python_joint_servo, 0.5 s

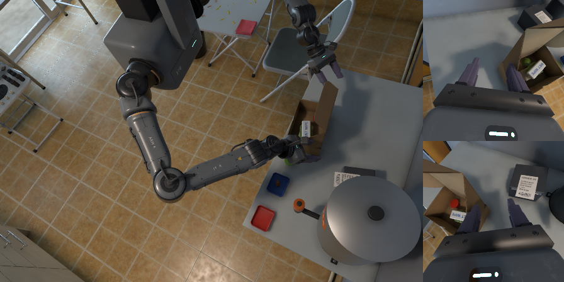R joints 72 48 -92 101 -24 -20 -92, 620 -124 170, 62 45 -64, 59 -81 0, 60. L joints 77 59 -100 105 -19 -19 -90, 605 205 169, 66 -39 -64, -52 -86 0, 60. Torso joints 475. Base. Camera 659 -587 1217, -36 31 -88, 89 41 -22
right.servo_j([1.252, 0.844, -1.599, 1.756, -0.427, -0.354, -1.612])
right.gripper.move(0.060)
left.servo_j([1.344, 1.025, -1.748, 1.839, -0.340, -0.324, -1.579])
left.gripper.move(0.060)
torso.move(0.475)
base.move(0.000, 0.000, 0.000)

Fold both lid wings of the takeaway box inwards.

right.servo_j([1.345, 0.719, -1.662, 1.396, -0.509, 0.336, -2.027])
left.servo_j([1.427, 0.901, -1.817, 1.492, -0.387, 0.373, -1.968])
torso.move(0.476)
